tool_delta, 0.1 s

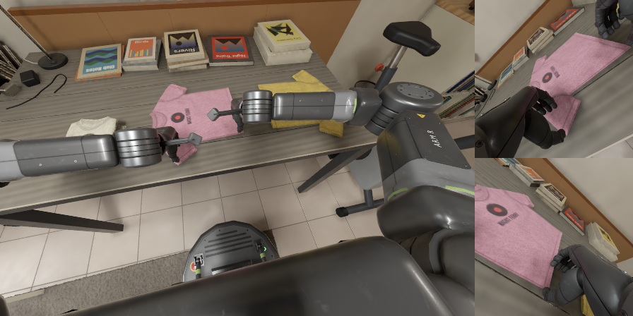R 17 453 390, -1 100 8, -21 -8 97, 45, tips 15 17 124, 21 77 126, 4 77 125, -12 77 122, -28 79 109. L -187 460 267, -1 100 0, 21 0 -98, 45, tips 15 -17 124, 21 -77 125, 4 -77 125, -12 -77 122, -28 -79 109. Base. Head -12 52. Camera 1248, 3 88 47, 100 -3 0

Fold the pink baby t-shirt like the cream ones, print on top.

R500499518500500500501t500500500i500500500m500500500r500500500l500500500 L500495512500500500499t500500500i500500499m500500500r500500500l500500500 B500500500
